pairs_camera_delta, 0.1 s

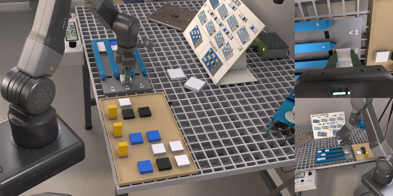R -85 -82 1466, -6 77 63, 25 63 -74, 39. Camera 1771, 6 -77 -63

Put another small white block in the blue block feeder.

position x=+0 y=+0 z=+0 rotation rx=+0.2 ry=+0.0 rz=+0.0 grip=-38
